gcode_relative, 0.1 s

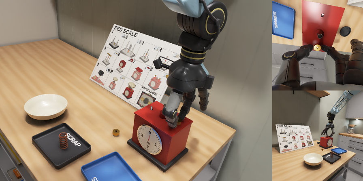R 602 -515 155, -1 0 -100, 94 -33 -1, 26, tips 0 -27 175, 30 109 168, 0 22 178, -30 109 168. Camera 72 -541 514, 84 25 -49, 34 -94 9

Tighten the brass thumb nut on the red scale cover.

G91 G1 X-0.2 Y0.2 Z-0.5 A0.6 B-0.3 C10.1 S20.8
M100 (thumb) 0.0 2.9 0.0
M100 (middle) 0.0 -1.9 0.0
